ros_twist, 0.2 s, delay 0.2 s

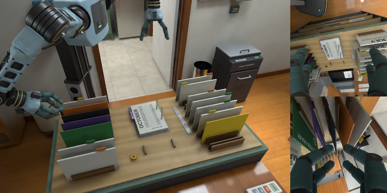R 72 -497 225, 54 48 -69, -42 86 28, 17, tips 19 -17 131, 19 16 131, -19 16 131, -19 -17 131. L 418 -71 372, 5 -23 -97, 97 23 0, 112, tips 19 66 131, 19 -66 131, -19 -66 131, -19 66 131. Base. Camera 534 -999 768, -14 75 -65, 99 17 -2

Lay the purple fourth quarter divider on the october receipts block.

right_twist: {linear: {x: 0.025, y: -0.033, z: -0.091}, angular: {x: -0.26, y: -0.25, z: -0.03}}
right_gripper: {position: 0.017}
right_thumb: {thumb_x: 0.000, thumb_y: 0.000, thumb_z: 0.000}
right_index: {index_x: 0.000, index_y: 0.000, index_z: 0.000}
right_middle: {middle_x: 0.000, middle_y: 0.000, middle_z: 0.000}
right_ring: {ring_x: 0.000, ring_y: 0.000, ring_z: 0.000}
left_twist: {linear: {x: 0.000, y: 0.000, z: 0.000}, angular: {x: 0.00, y: 0.00, z: 0.00}}
left_gripper: {position: 0.112}
left_thumb: {thumb_x: 0.000, thumb_y: 0.000, thumb_z: 0.000}
left_index: {index_x: 0.000, index_y: 0.000, index_z: 0.000}
left_middle: {middle_x: 0.000, middle_y: 0.000, middle_z: 0.000}
left_ring: {ring_x: 0.000, ring_y: 0.000, ring_z: 0.000}
cmd_vel: {linear: {x: 0.000, y: 0.000}, angular: {z: 0.00}}
